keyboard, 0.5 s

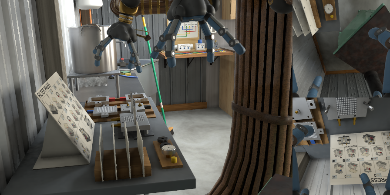R -144 190 1314, -30 95 -1, -65 -22 -73, 168, tips 0 -95 179, 146 0 157, 0 93 179, -146 0 157. L 127 121 876, 2 99 -11, 68 7 73, 168, tips 0 94 179, 146 0 157, 0 -93 179, -146 0 157. Base. Camera 484, -1 25 97, 100 4 0

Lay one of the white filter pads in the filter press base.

R> a5 f66 w101 i3 q12 j9 x22 thumb 0 8 1 index -3 0 3 middle 0 -14 1 ring 3 0 3 L> a84 f71 w67 k11 e14 l6 x33 thumb 0 -11 0 middle 0 17 0
